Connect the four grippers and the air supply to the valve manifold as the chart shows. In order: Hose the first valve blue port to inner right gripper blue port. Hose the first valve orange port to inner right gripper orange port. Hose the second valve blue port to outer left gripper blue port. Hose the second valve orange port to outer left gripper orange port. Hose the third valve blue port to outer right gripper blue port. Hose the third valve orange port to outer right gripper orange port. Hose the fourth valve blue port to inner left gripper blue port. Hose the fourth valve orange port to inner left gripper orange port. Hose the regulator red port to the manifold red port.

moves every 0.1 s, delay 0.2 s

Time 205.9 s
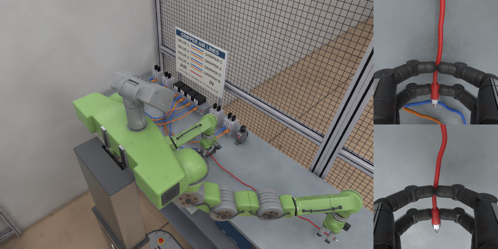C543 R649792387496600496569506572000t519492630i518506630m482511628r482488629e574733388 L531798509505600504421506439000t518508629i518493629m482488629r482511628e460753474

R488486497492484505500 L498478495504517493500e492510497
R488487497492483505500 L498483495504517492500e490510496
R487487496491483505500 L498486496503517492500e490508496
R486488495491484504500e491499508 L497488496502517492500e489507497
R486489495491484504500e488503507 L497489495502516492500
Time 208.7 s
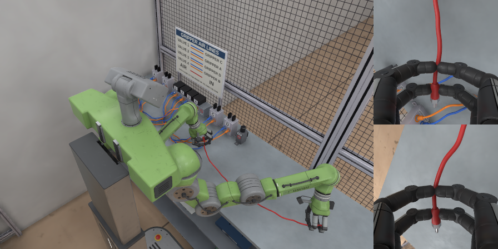C543 R632779388494592461515539591000t519492630i518507630m482511628r482488629e559730401 L526779510538592502408538495000t518508629i518494629m482488629r482511628e443758475

B500508500
B500507500
B500506499
B500505499
hold
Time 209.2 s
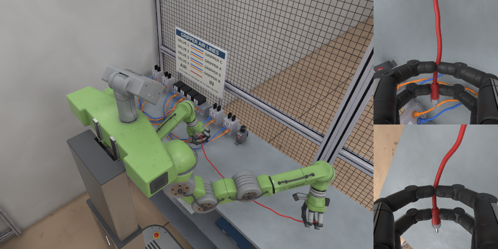C543 R629779391494592461515539591000t519492630i518507630m482511628r482488629e556730405 L523779513538592502408538496000t518508629i518494629m482488629r482511628e440758479

B500502501
B500508500
B500521500
B500536499
B500545500
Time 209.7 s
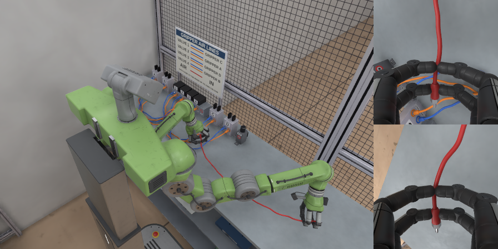C543 R628779392494592462515539591000t519492630i518507630m482511628r482488629e555730407 L522779515538593503408538496000t518508629i518494629m482488629r482511628e438758481

B500545500
B500536500
L502499496500501500500 B500520500
hold
hold
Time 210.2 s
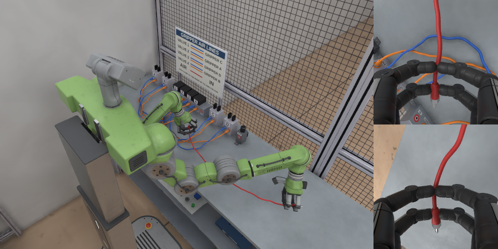C543 R612777411495592460515540591000t519492630i518507630m482511628r482488629e541730423 L506779533539592501408539495000t518508629i518494629m482488629r482511628e424758496

hold
hold
hold
hold
hold
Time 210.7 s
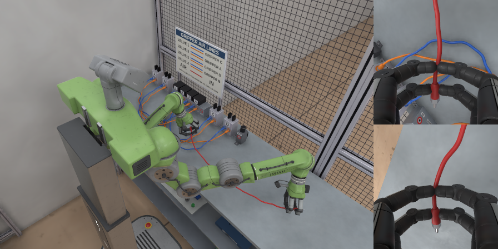C543 R614779408494592462515539591000t519492630i518507630m482511628r482488629e541730423 L508779530538592502408538496000t518508629i518494629m482488629r482511628e424758497

hold
hold
hold
hold
hold
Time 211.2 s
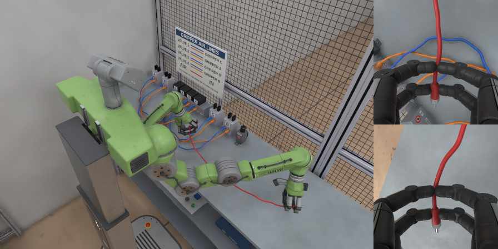C543 R614779409494592461515539591000t519492630i518507630m482511628r482488629e541730423 L508779531538592502408538496000t518508629i518494629m482488629r482511628e424758497

R494498513501498500500 L500499508500502502500
R491499525502496500500 L504500515500504504500
R489500536503495500500 L508500521499506506500
R488500543504494500500 L509501525499508508500
R486499548505493500500 L510500528500509508500
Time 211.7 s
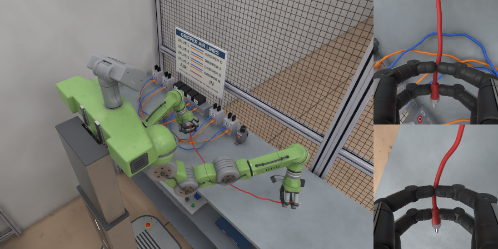C543 R611779416496593463511537592000t519492630i518507630m482511628r482488629e539730425 L509779535534594500406534500000t518508629i518494629m482488629r482511628e427756500

R484499550505493501500 L510500529501509509500
R484500550505492501500 L508500528501509509500
R485500551505492501500 L507500526501509509500
R484500551505493501500 L505500524502509508500
R483500550505493501500 L503501523502509508500
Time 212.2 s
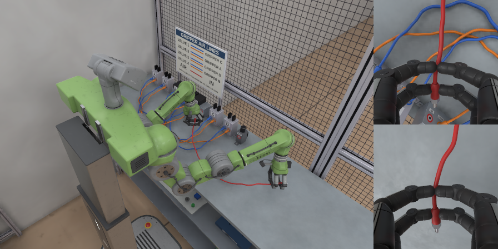C543 R605779443500596470498530596000t519492630i518507630m482511628r482488629e533732434 L514780550517598495403518516000t518508629i518494629m482488629r482511628e442747511

R479501548505492501500e492500517 L501502521502509509500
R475502547506492502500e490501516 L500501519503509509500
R472502544506492502500e488503515 L498501517503509508500r500472479
R470502543505492502500i500469472 L497503515503509508500t501480484
R469502543505492502500 L496502515504509508500
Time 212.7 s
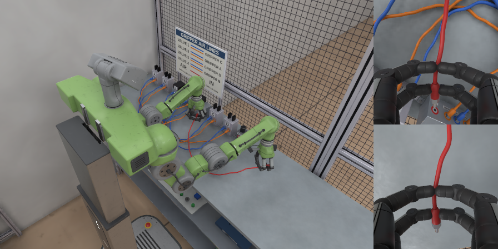C543 R595781470501598479484520597000t519492630i518507630m482511628r482488629e528733444 L516781562500600497406501533000t518508629i518494629m482488629r482511628e454740520

R469502543506492502500 L495503515504509508500
R469503542506491502500 L495504514504509508500
R469503542505491503500 L496504514504510508500t500480484
R469503541505492503500 L496505514505510507500
R469502542505492503500 L496507514505510506500
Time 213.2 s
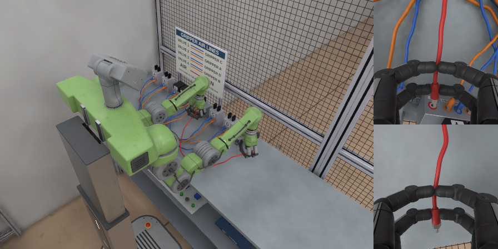C543 R579782494501599489468511594000t519492630i518507630m482511628r482488629e521736451 L514783571484599504414484548000t518508629i518494629m482488629r482511628e461738525

R470504542505491503500 L497509513504511506500i500529475m500530477
R473507541505490503500 L498511514503512505500
R483515534504488502500 L500514513503512503500
R494521526503486502500 L502516512502511501500r500471478
R502522516502487501500e506500511 L502515509501509500500
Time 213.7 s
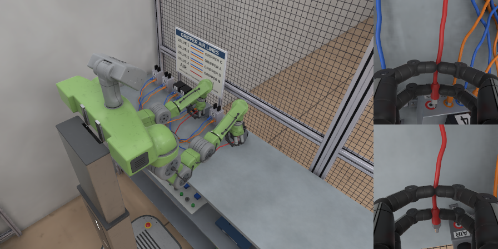C543 R564786517497600496452502588000t519492630i518507630m482511628r482488629e516738461 L513789579475596514428472563000t518508630i518494629m482488629r482511628e465741527

R506518508501489500500 L502512507501507499500
R505513502501492499500 L501509504501506499500
R504508500501495499500 L500504502
R502504499 L499502500500502500500
hold
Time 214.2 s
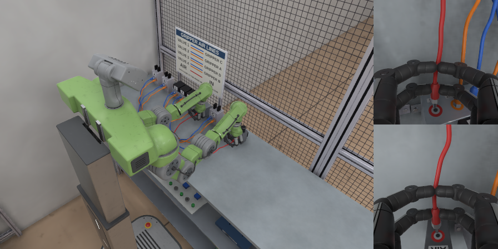C543 R566796524496600497435500576000t519492630i518507630m482511628r482488629e518739466 L514796584477595519438470572000t518508630i518494629m482488629r482511628e465747528

Le499484499
hold
Le499487499
Le499488499
hold
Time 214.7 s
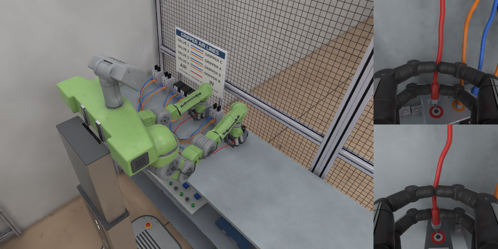C543 R566797524496600497435500576000t519492630i518507630m482511628r482488629e518740466 L514796584477595519438471573000t518508630i518494629m482488629r482511628e465747528

hold
R498498502499503501500 L499498501
R498497504499505501500 L500497503499501501500
R499497504499504501500 L501497504
R501499502 L501499502
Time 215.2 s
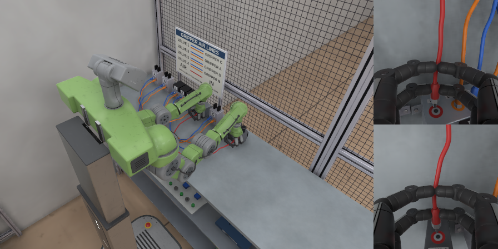C543 R566796525496600496437500578000t519492630i518507630m482511628r482488629e519739467 L514796585477595519438471573000t518508630i518494629m482488629r482511628e465744528

R503498502 L502499502
R504499502 L504499502
R505498503 L505498503
R504499503 L504499503
R503499502 L503499503
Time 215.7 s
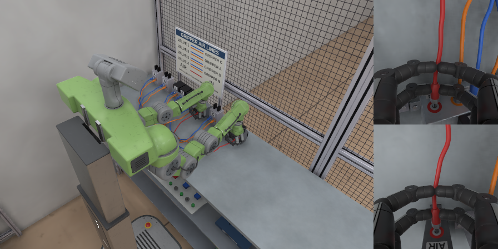C543 R568796527495600495439500579000t519492630i518507630m482511628r482488629e521736470 L516796587476595518439471574000t518508630i518494629m482488629r482511628e467742530

hold
hold
L501499500
hold
hold
